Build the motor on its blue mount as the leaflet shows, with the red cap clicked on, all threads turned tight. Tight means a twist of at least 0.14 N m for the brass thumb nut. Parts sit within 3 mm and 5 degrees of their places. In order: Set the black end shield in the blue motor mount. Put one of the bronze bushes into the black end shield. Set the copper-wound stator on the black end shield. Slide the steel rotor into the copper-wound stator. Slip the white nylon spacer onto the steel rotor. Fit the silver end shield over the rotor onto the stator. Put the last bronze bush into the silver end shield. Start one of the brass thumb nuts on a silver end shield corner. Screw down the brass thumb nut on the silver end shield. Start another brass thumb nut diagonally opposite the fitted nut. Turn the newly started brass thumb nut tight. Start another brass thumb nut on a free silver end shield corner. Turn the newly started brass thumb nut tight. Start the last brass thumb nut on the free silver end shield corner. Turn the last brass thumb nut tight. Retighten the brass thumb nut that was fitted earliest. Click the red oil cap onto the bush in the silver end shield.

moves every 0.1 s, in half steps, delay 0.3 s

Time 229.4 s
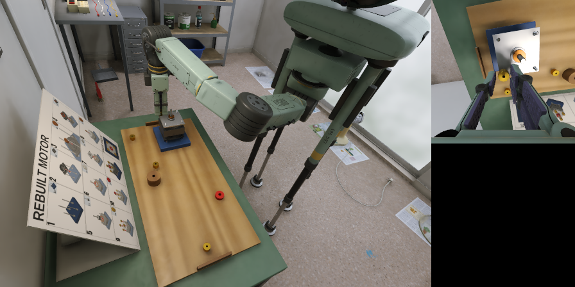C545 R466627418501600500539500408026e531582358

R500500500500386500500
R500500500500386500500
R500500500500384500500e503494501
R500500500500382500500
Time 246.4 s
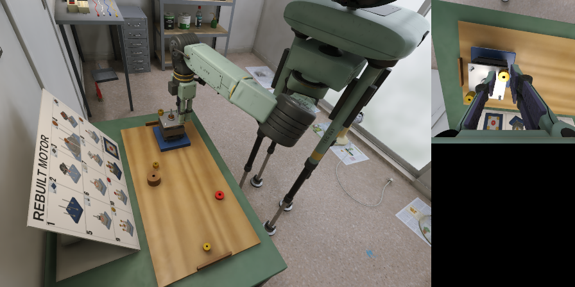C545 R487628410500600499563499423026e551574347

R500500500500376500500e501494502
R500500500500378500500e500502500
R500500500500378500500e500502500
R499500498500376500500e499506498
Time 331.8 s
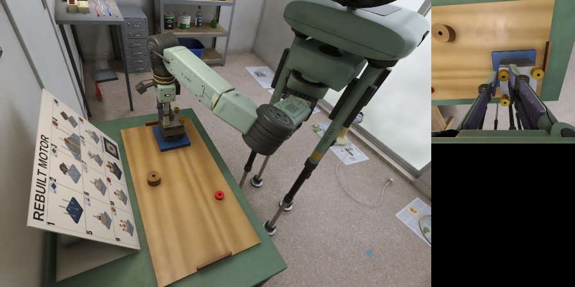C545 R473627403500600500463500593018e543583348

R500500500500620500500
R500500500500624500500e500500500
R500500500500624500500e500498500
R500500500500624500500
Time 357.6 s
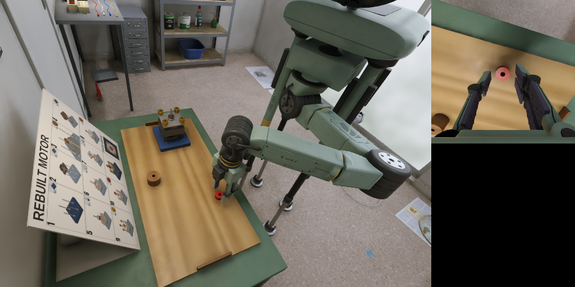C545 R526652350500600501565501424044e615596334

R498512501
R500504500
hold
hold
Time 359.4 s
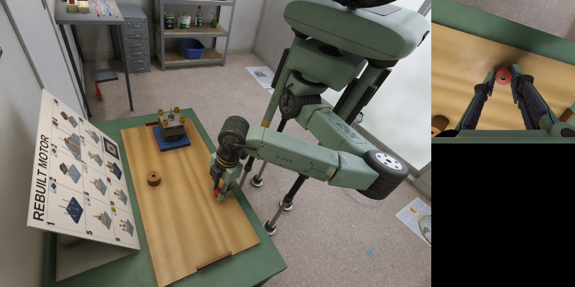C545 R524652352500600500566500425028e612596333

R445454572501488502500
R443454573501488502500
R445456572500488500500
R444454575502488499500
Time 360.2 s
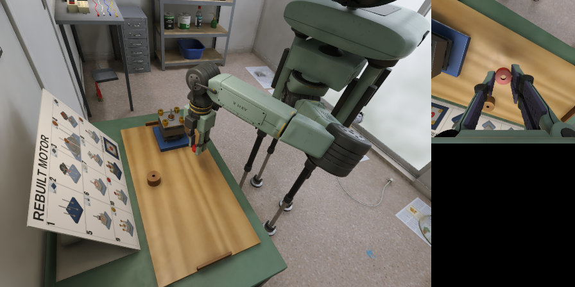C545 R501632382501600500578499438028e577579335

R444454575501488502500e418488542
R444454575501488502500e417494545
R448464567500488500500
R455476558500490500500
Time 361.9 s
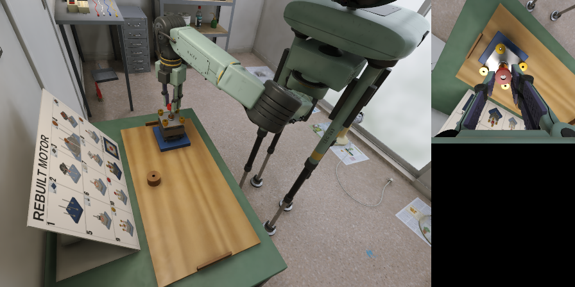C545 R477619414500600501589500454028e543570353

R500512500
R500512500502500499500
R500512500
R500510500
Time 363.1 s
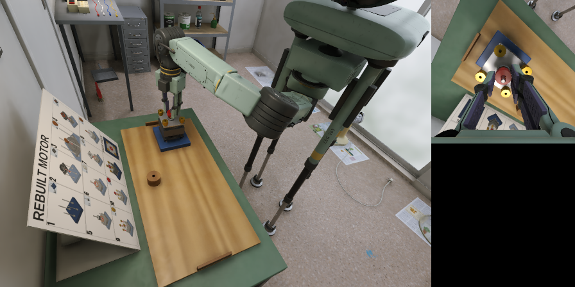C545 R477626414501600501589500454028e542574352

R500510500
hold
R500508500
hold
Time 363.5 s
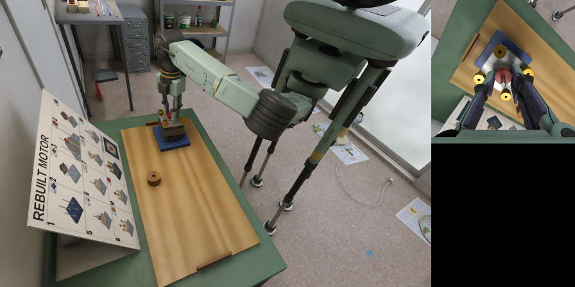C545 R477628414501600501589500454028e542575352

hold
R500510500
R500512500
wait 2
R500504500
R500498500
R500496500
hold
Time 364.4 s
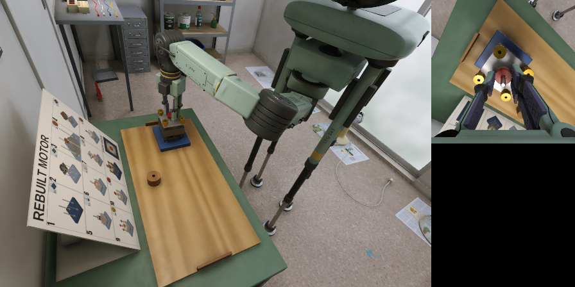C545 R477628414501600501589500454028e542575352

hold
R500500500
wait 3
R500500500500500500510
R500500500500500500506
hold
hold
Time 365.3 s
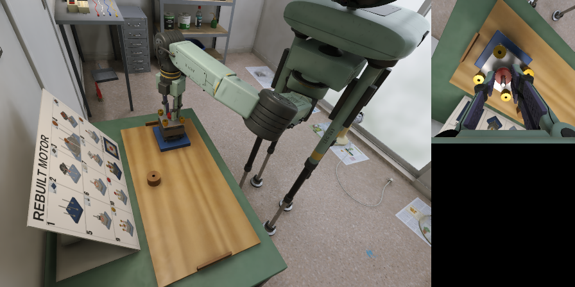C545 R477628414501600501589500454028e542575352

hold
hold
R500474500
R500446500
R500424500
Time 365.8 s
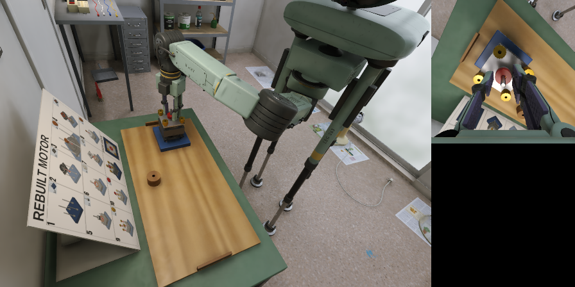C545 R477628414501600501589500454034e542575352

R503420501499500498526
R514420503
R530426506
R554442510
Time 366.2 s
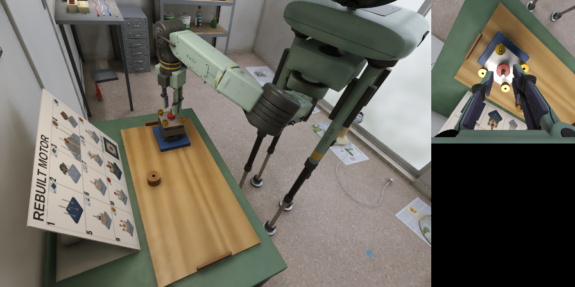C545 R477619414501600501589500454034e543571353

R571460513
R567476511500500500500e530498483
R549486509e511516483
R527494504e498520489
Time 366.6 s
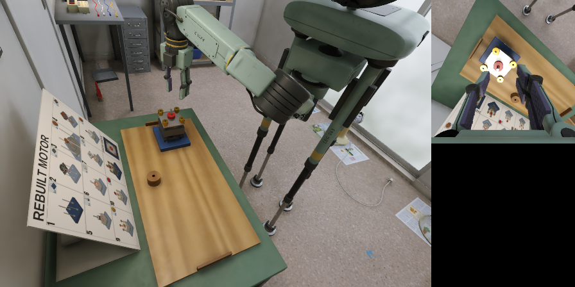C545 R483603415501600501589500454053e547564355

hold
hold
hold
hold
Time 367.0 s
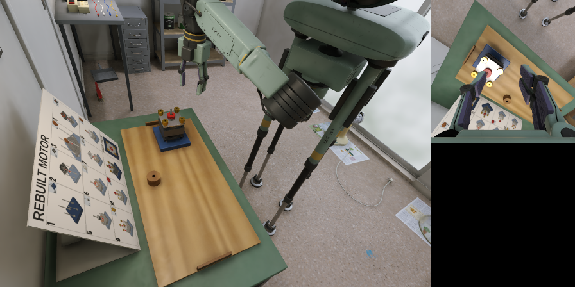C545 R494599417500600501589500454060e551565352

hold
hold
hold
hold
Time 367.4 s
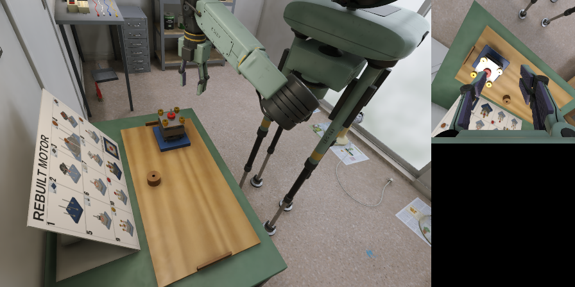C545 R494599417501600501589500454060e550565352

hold
hold
hold
hold
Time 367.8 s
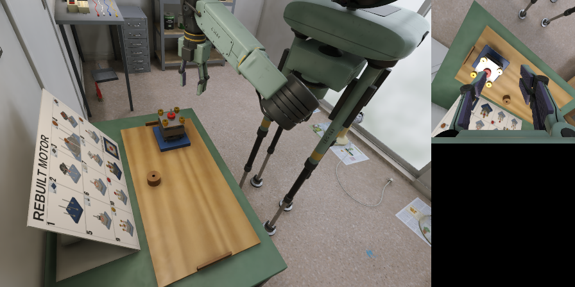C545 R494599417501600501589500454060e550565352

hold
hold
hold
hold
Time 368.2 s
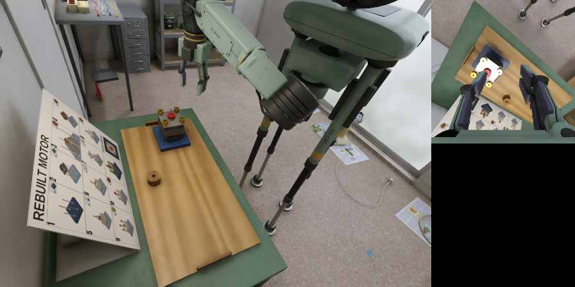C545 R494599417501600501589500454060e550565352

done
